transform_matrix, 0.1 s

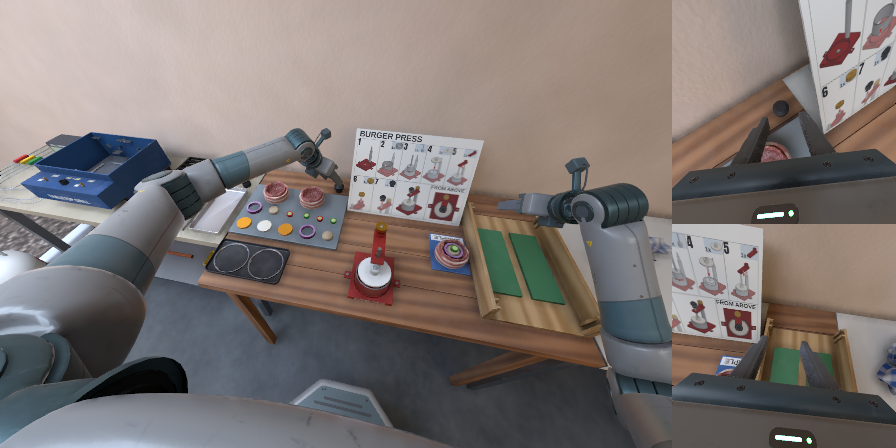R 692 -395 192, 71 0 -71, -1 -100 0, 60. L 827 169 100, 51 -25 -82, -43 -90 1, 56. Base. Camera 133 15 666, 64 13 -76, 20 -98 0
right matrix: 0.709 -0.007 0.706 0.692 -0.005 -1.000 -0.004 -0.395 0.706 -0.001 -0.709 0.192; gripper: 0.060
left matrix: 0.744 -0.435 0.508 0.827 -0.355 -0.901 -0.250 0.169 0.566 0.005 -0.824 0.100; gripper: 0.056
base: 0.000 0.000 0.000

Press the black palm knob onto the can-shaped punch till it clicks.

right matrix: 0.708 -0.007 0.706 0.692 -0.006 -1.000 -0.003 -0.395 0.706 -0.002 -0.708 0.192
left matrix: 0.747 -0.363 0.557 0.852 -0.290 -0.932 -0.218 0.163 0.598 0.002 -0.801 0.067
